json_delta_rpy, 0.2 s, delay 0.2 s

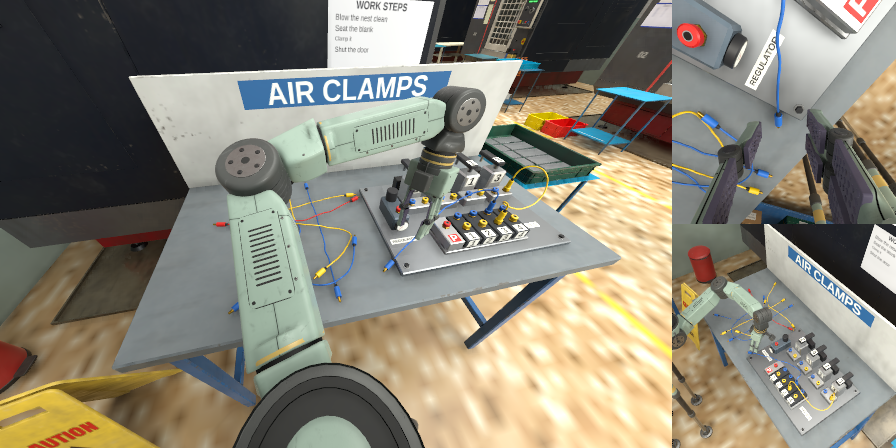R 607 -213 125, -16 13 -98, -77 -64 5, 45. Base. Head -4 44. Camera 238 -5 493, 72 -5 -69, -7 -100 0

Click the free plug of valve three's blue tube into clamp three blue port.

{"arm": {"position": {"x": 0.3, "y": 2.3, "z": -8.4}, "rotation": {"roll": 0.2, "pitch": 1.4, "yaw": 0.1}}}
